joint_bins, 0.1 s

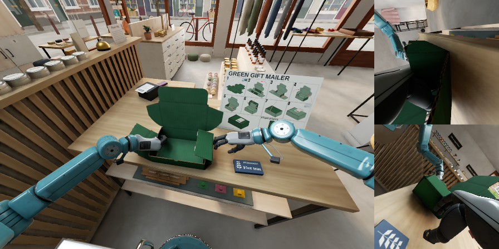R joints 72 48 -81 94 121 -41 -71, 495 -103 864, 11 34 -94, 3 94 34, 52, tips 15 13 124, 21 80 125, 4 80 125. L joints 17 47 -25 115 64 -35 -89, 519 191 855, 84 -7 -54, 8 100 0, 0, tips 14 -38 123, 17 -50 124, 4 -51 124. Torso joints 270. Base. Head 8 45. Camera 163 11 1327, 70 10 -71, 14 -99 0

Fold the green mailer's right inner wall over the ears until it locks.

130 126 127 129 125 129 133 139 128 128 128 128 128 128 128 128 128 128 128 128 128 128 128 128 0 128 128 128 128 128 128 128 128 128 128 128 128 128 128 128
